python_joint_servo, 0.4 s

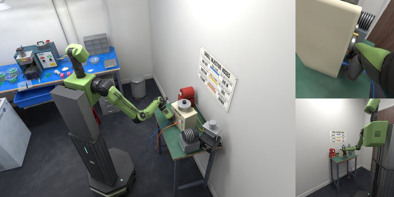R joints 1 40 80 -91 131, 375 -570 842, 25 -21 -95, -63 -77 0, 1, tips 15 36 106, 18 58 109, 7 45 63, -10 43 56. Torso joints 790. Base. Camera -772 -934 2131, 68 35 -65, 40 -91 -7
arm.servo_j([0.023, 0.702, 1.397, -1.597, 2.285])
arm.gripper.move(0.001)
arm.move_thumb(0.015, 0.036, 0.106)
arm.move_index(0.018, 0.058, 0.109)
arm.move_middle(0.007, 0.045, 0.063)
arm.move_ring(-0.010, 0.043, 0.056)
torso.move(0.790)
base.move(0.000, 0.000, 0.000)

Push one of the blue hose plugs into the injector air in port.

arm.servo_j([-0.022, 0.715, 1.446, -1.574, 2.256])
arm.gripper.move(0.000)
arm.move_thumb(0.021, 0.060, 0.088)
arm.move_index(0.024, 0.034, 0.089)
arm.move_ring(-0.010, 0.043, 0.055)
